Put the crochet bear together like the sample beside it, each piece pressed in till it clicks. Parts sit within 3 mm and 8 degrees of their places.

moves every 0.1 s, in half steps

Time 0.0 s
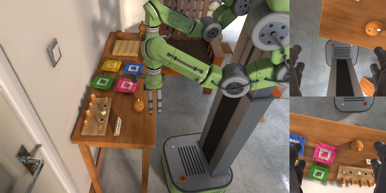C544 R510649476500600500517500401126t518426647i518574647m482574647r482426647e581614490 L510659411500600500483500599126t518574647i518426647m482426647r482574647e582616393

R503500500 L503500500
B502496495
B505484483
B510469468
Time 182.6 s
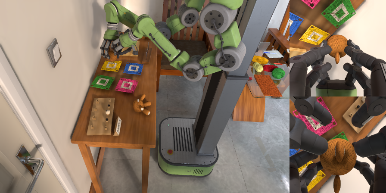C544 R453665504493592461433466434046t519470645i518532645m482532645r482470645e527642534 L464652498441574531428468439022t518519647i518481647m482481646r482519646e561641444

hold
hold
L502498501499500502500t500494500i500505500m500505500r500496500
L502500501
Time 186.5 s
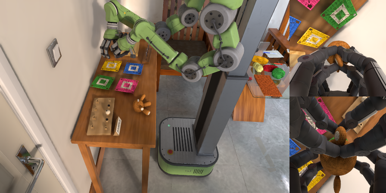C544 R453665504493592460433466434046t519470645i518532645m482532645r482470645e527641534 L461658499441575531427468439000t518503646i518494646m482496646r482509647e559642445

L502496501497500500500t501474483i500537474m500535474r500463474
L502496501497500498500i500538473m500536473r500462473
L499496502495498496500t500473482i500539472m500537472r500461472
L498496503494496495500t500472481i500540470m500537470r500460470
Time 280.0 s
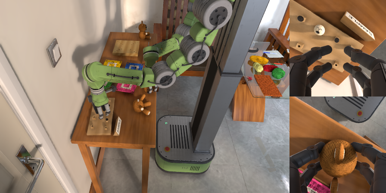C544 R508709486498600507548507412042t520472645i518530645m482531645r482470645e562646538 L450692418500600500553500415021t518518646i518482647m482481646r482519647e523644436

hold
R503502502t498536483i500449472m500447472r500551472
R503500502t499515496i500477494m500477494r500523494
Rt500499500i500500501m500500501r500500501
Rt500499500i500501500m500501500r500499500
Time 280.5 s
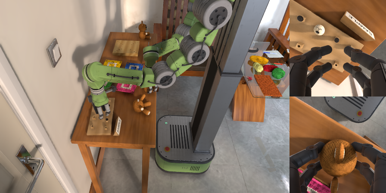C544 R509709486498600506548506412046t520469645i518532646m482533646r482468646e562646538 L450692418500600500553500415021t518518646i518482647m482481646r482519647e523644436

Rt500499500r500499500
R500500503498500499500t500499500i500501500m500501500
R500492500492500497500t500495500i500504500m500504500r500496500
R501484498487504498500t499487501i500512501m500511501r500488501
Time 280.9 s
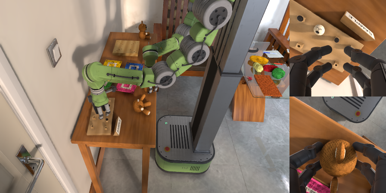C544 R509709486500600504548504412051t520467645i518534646m482535646r482466646e563646539 L450692418500600500553500415021t518518646i518482647m482481646r482519647e523644436

R501486498488520499500t499485501i500517500m500516500r500484500
R502494501496540499500t499490501i500511500m500510500r500490500
R502498501500564500500i500504500m500504500
R500498500500584500500t499499500
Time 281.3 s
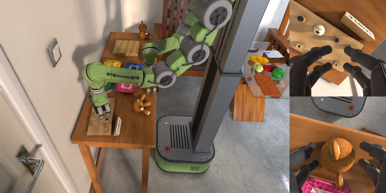C544 R509707486500600500515500401078t519453646i518548646m482548646r482453646e563646540 L450692418500600500553500415021t518518646i518482647m482481646r482519647e523644436

R500500500500594500500
R502500501500596500500
R502498501500596500500
R503498502500596500500
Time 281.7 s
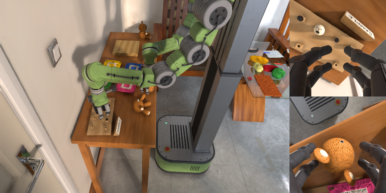C544 R508707485500600500448500414078t518453646i518547646m482548646r482453646e563648540 L450692418500600500553500415021t518518646i518482647m482481646r482519647e523644436

R503500502500596500500
R502500501500594500500
R502500501500578500500
R502498501500556500500
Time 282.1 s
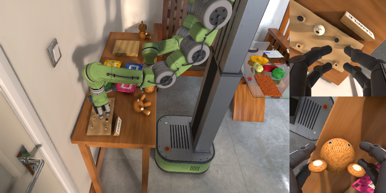C544 R508707486500600500409500459078t518453646i518547646m482548646r482453646e563650540 L450692418500600500553500415021t518518646i518482647m482481646r482519647e523644436

R502498501500530500500
hold
hold
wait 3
R502500504
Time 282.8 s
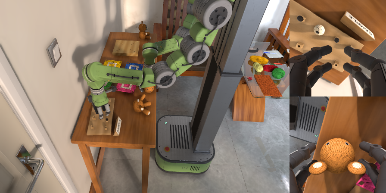C544 R508707486500600500406500467078t518453646i518547646m482548646r482453646e563651540 L450692418500600500553500415021t518518646i518482647m482481646r482519647e523644436

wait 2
R502500501
hold
Rt500503500i500497500m500497500r500504500
Rt500509500i500491500m500491500r500509500
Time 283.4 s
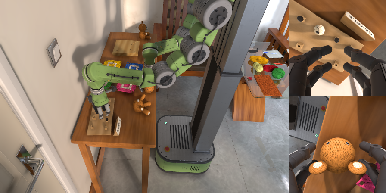C544 R508708486500600500406500467077t518454646i518547646m482547646r482454646e563651540 L450692418500600500553500415021t518518646i518482647m482481646r482519647e523644436

Rt500512500i500488500m500488500r500513500
Rt500512500i500488500m500488500r500512500
Rt500511500i500488500m500488500r500512500
Rt500510500i500493500m500488500r500510500
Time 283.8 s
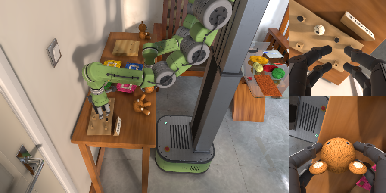C544 R508708486500600500406500467053t518466647i518536647m482535647r482466646e563651540 L450692418500600500553500415021t518518646i518482647m482481646r482519647e523644436

Rt500518496i500473493m500474493r500526493
Rt500535485i500448475m500450476r500549476
R502498501t500547473i500435455m500437455r500562456
R502492501i500437456m500438457r500561457
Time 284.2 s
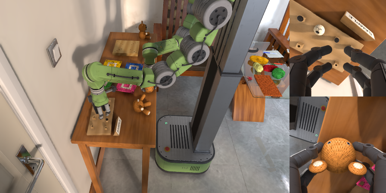C544 R508707486500600500406500467048t520469646i518533646m482532646r482469646e563651540 L450692418500600500553500415021t518518646i518482647m482481646r482519647e523644436

R502484501i500438457m500439458r500560458
R502468501i500438458m500440460r500559459
R500452500
R492436501497498500500
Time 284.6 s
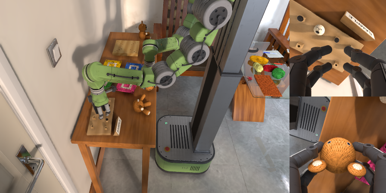C544 R508701486500600499406500467047t520470646i518533645m482532645r482470646e563649539 L450692418500600500553500415021t518518646i518482647m482481646r482519647e523644436

R482426504495496496500
R460426508490490493500
R439430513487486491500
R420440516481482489500
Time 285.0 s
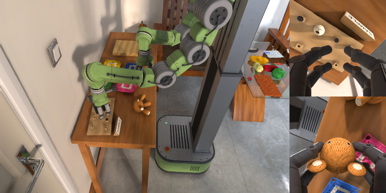C544 R501687487504600493408501461047t520470646i518533645m482532645r482470646e558644536 L450692418500600500553500415021t518518646i518482647m482481646r482519647e523644436

R410446516478480486500
R407450517478478486500
R407450517478478486500
R407450517478478486500
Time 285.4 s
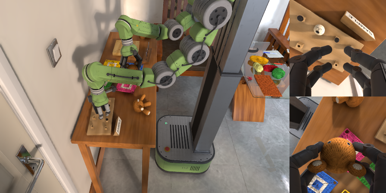C544 R482676490517596479415503447047t520470646i518533645m482532645r482470646e540636532 L450692418500600500553500415021t518518646i518482647m482481646r482519647e523644436

R408450518478478489500
R420456516480480490500
R433464514484484491500
R456476510487488493500 L500504503
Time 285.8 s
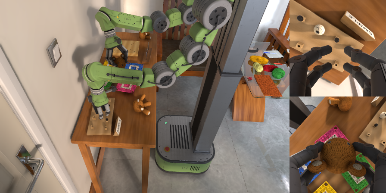C544 R464667493529590468424502435047t520470646i518533645m482532645r482470646e520623532 L449692418500600500553500415021t518518646i518482647m482481646r482519647e523644436

R475484507492494497500 L500508503
R490492503 L502506504
R499496502499500502500
hold
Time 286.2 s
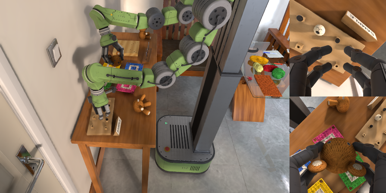C544 R460665493531589466426500433047t520470646i518533645m482532645r482470646e516620532 L449694419500600500553500415021t518518646i518482647m482481646r482519647e523644436

Ri501438459m501440460r501559459
Ri501438459m501440460r501559459
Ri501438459m501440460r501559459
Ri501438459m501440460r501559459
R503498502i502438459m502440460r502559459
Ri502438459m502440460r502559459
Ri502438459m502440460r502559459
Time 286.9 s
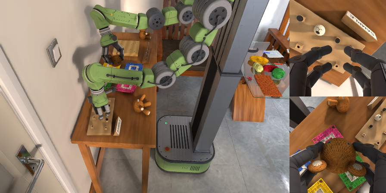C544 R461665493531589466426500433047t520470646i518533646m482532645r482470646e516621532 L449693419500600500553500415021t518518646i518482647m482481646r482519647e523644436

Rt497546473i502438458m502440460r502559458
Ri502438458m502440460r502559458
Ri502438458m502440460r502559459 L502502504
Rt499546473i502438458m502439460r502559459 L502510504
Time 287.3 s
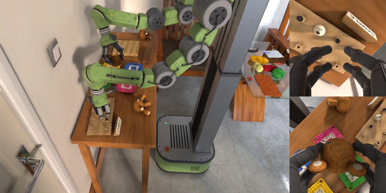C544 R461665493531589466426500433048t519469646i518533645m482532645r482470646e516621532 L449694419500600500553500415021t518518646i518482647m482481646r482519647e523644436

Ri502438459m502439460r502559459 L502524504
Ri502438459m502439460r502559459 L503540502
Ri502438459m502439460r502559459 L503548502499500502500
Ri502438459m502439460r502559459 L503544502
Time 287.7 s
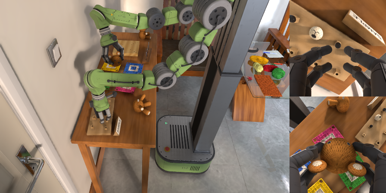C544 R461665493531589466426500433048t519469646i518533646m482532645r482470646e516621532 L449703419500600500553500415021t518518646i518482647m482481646r482519647e524646436

Ri502438459m502439460r502559459 L503534502
Ri502438459m502439460r502559459 L502522501
Ri502438459m502439460r502559459 L502512501
Ri502438459m502439460r502559459e497484500 Le497502500
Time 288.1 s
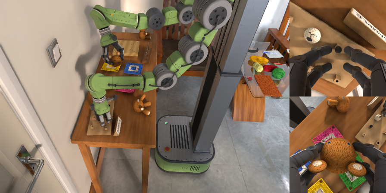C544 R461665493531589466426500433048t519469646i518533646m482532645r482470646e516621532 L449707419500600500553500415021t518518646i518482647m482481646r482519647e525647436

Ri502438459m502439460r502559459
Ri502438459m502439460r502559459
Ri502438459m502439460r502559459
Ri502438459m502439460r502559459 L502498501t500495500i500505500m500505500r500494500
Ri502438459m502439460r502559459
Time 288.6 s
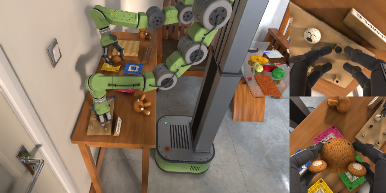C544 R461665493531589466426500433048t519469646i518533646m482532645r482470646e516619532 L449707419500600500553500415019t518517646i518482647m482482646r482518647e525647436

Ri502438459m502439460r502559459 Lt500495500i500505500m500505500r500494500
Ri502438459m502439460r502559459 Lt500495500i500505500m500505500r500495500
Ri502438459m502439460r502559459 Lt500499499i500502499m500502499r500497498
Ri502438459m502439460r502559459 Lt500496498i500507497m500506498r500493497
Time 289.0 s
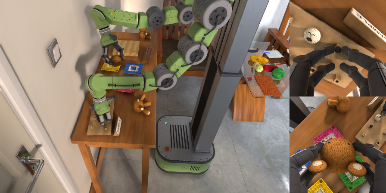C544 R461665493531589466426500433048t519469646i518533646m482532645r482470646e516619532 L449707419500600500553500415011t518513647i518487647m482488646r482511647e525647436

Ri502438459m502439460r502559459 Lt500495497i500508496m500506497r500493496
Ri502438459m502439460r502559459 Lt500494498i500508497m500506498r500494498
Ri502438459m502439460r502559459 L502496501t500495498i500506498m500502499r500498499
Ri502438459m502439460r502559459 L503494500t500497499i500503499m500499500r500501501
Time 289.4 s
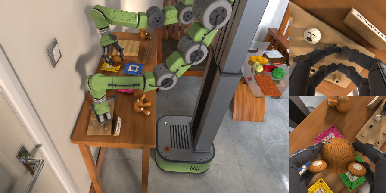C544 R461665493531589466426500433048t519469646i518533646m482532645r482470646e516619532 L449707419500600500553500415009t518513646i518488646m482492644r482506644e525647436

Ri502438459m502439461r502559459 L503490500
Ri502438459m502439461r502559459 L502488501i500504499
Ri502438459m502439461r502559459 L502488501
Ri502438459m502439461r502559459
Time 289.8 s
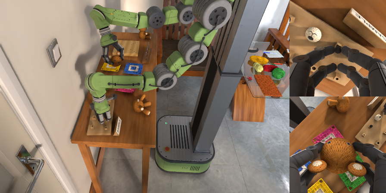C544 R461665493531589466426500433048t519469646i518533646m482532645r482470646e516619532 L449705419500600500553500415010t518513646i518487646m482491644r482507645e525647436

Ri502438459m503439461r502559459
Ri502438459m503439461r502559459
Ri502438459m503439461r502559459
Ri503438459m503439461r503559459 L502494501
Ri503438459m503439461r503559459 L502486501
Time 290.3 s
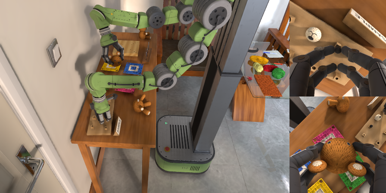C544 R461665493531589466426500433048t519469646i518533646m482532645r482470646e516619532 L449705419500600500553500415010t518513646i518487646m482491644r482507645e525647436

Ri503438459m503439461r503559459 L501470506
Ri503438459m503439461r503559459 L502452511502498501500
Ri503438459m503439461r503559459 L500436527506496509500
Ri503438459m503439461r503559459 L498426550510492517500
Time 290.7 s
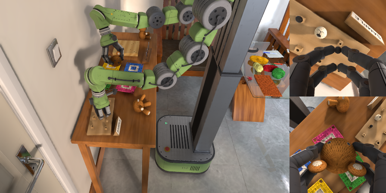C544 R460665493531589466426500433048t519469646i518533646m482532645r482470646e516619532 L449696421497600501554503416010t518513646i518487646m482491644r482507645e526647437

Ri503438459m503439461r503559459 L497426572512488524500
Ri503438459m503439461r503559459 L496430584516484529500t500496499i500506498m500501500r500499500
Ri503438459m503439461r503559459 L499436590518482530500i500507498m500502500
Ri503438459m503439461r503559459 L505436592518482530500t500495498i500508497m500503499r500497499
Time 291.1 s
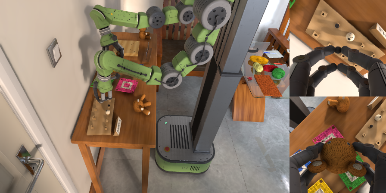C544 R461665493531589466426500433048t519469646i518533646m482532645r482470646e516619532 L448682438477597510560522423010t518513646i518487646m482492645r482507645e533649441

Ri503438459m503439461r503559459 L518438592519484531500t500494498i500509497m500504499r500496498
Ri503438459m503439461r503559459 L532438589518484533500
Ri503438459m503439461r503559459 L544440586518484530500
Ri503438459m503439461r503559459 L555442584516484529500
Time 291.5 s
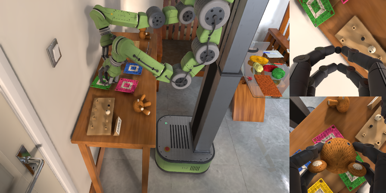C544 R461665493531589466426500433048t519469646i518533646m482532645r482470646e516619532 L453669457455588517561545435009t518512646i518488646m482493645r482506644e547654445

Ri503438459m503439461r503559459 L563446580516486529500
Rt499546472i503438459m503439461r503559459 L570448577517486527500
Ri503438459m503439461r503559459 L572450574516486526500
Ri503438459m503439461r503559459 L575452574514488525500
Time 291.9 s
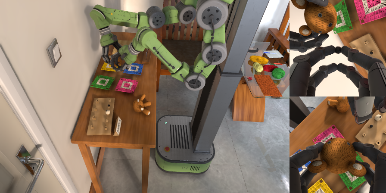C544 R461665493531589466426500433048t519469646i518533646m482532645r482470646e516619532 L466657473437575520557563447009t518512646i518488646m482493645r482506644e566656445

Ri503438459m503439461r503559459 L560464568512490524500
Ri503438459m503439461r503559459 L531484557512490518500
Ri503438459m503439461r503559459 L502502541509494511500
Ri503438459m503439461r503559459 L489512522504498505500t500496499i500506498m500501500r500499500
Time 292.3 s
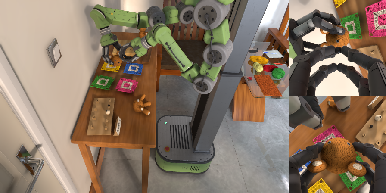C544 R461665493531589466426500433048t519469646i518533646m482532645r482470646e516619532 L473653484426564521552574456009t518512646i518488646m482493645r482506644e574656439

Ri503438459m503439461r503559459 L489510509i500505498m500499500r500501500
Ri503438459m503439461r503559459 L496504502
Ri503438459m503439461r503559459
Ri503438459m503439461r503559459 Lr500499500
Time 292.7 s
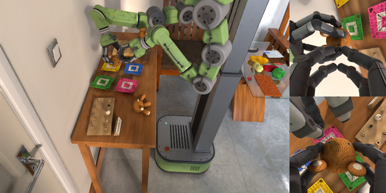C544 R460665493531589466426500433048t519469646i518533646m482532645r482470646e516619532 L471654485426564521551574456009t518513647i518487647m482492645r482507645e574656439

Ri503438459m503439461r503559459
Ri503438459m503439461r503559459
Ri503438459m503439461r503559459
Ri503438459m503439461r503559459 L499500502
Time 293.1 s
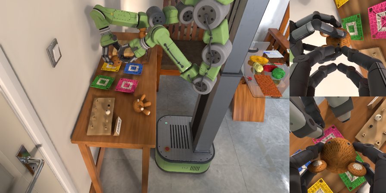C544 R461665493531589466426500433048t519469646i518533646m482532645r482470646e516619532 L472654485426564521551574456009t518513647i518487647m482491645r482507645e574656439

Ri503438459m503439461r503559459 L498504503
Ri503438459m504439461r503559459 L495508504
Ri503438459m504439461r503559459 L492512504
Ri503438459m504439461r503559459 L489512505499502502500
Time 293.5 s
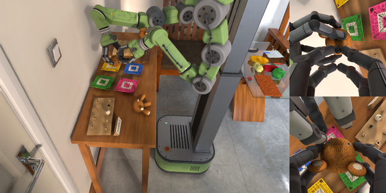C544 R461665493531589466426500433048t519469646i518533646m482532645r482470646e516619532 L470656486426564521551574456009t518513647i518487647m482491645r482507645e573656440

Ri504438459m504439461r503559459 L488512503
Ri504438459m504439461r504559459 L490508503
Ri504438459m504439461r504559459 L496504502
Ri504438459m504439461r504559459 L499500502
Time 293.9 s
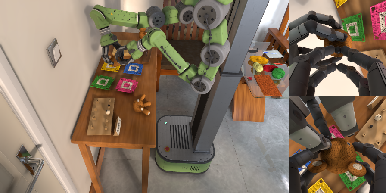C544 R461665493531589466426500433048t519469646i518533646m482532645r482470646e516619532 L468658487426563521550574456009t518513647i518487647m482491645r482507645e572657440

Ri504438459m504439461r504559459
Ri504438459m504439461r504559459
Ri504438459m504439461r504559459
Ri504438459m504439461r504559459 Lt500497499i500504499
Ri504438459m504439461r504559459 L503500500t500499500i500501500
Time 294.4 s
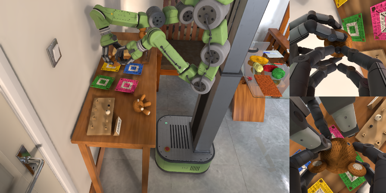C544 R461665493531589466426500433048t519469646i518533646m482532645r482470646e516619532 L468658487426563521550574456010t518513647i518487647m482491645r482507645e572657440

Ri504438459m504439461r504559459 Lt500501500i500499500m500499500r500501500
Ri504438459m504439461r504559459 Lt500501500i500499500m500498500r500502500
Ri504438459m504439461r504559459 Lt500502500i500498500m500497500r500503500
Ri504438459m504439461r504559459 Lt500503500i500498500m500497500r500503500
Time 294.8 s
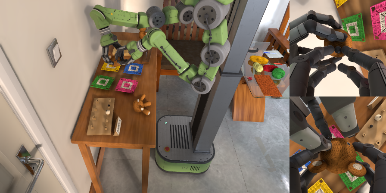C544 R461665493531589466426500433048t519469646i518533646m482532645r482470646e516619532 L468658487426563521550574456013t518514647i518486647m482490645r482508645e572657440

Ri504438459m504439461r504559459 Lt500503499i500497499m500497500r500504500
Ri504438459m504439461r504559458 L502498501m500496501r500506501
Ri504438459m504439461r504559458 Lt500501500i500499500r500506502
Ri504438459m504439461r504559458 Lm500496501
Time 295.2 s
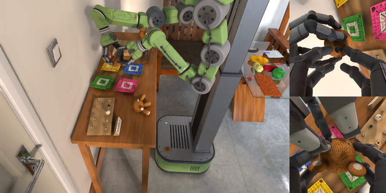C544 R461665493531589466426500433048t519469646i518533646m482532645r482470646e516619532 L468658487426563521550574456018t518517646i518483646m482486645r482514646e572657440

Ri504438459m504439461r504559458 L503498500m500497501r500503501
Ri504438459m504439461r504559458 L508494499
Ri504438459m504439461r504559458 L514488498
Ri504438459m504439461r504559458 L518486496
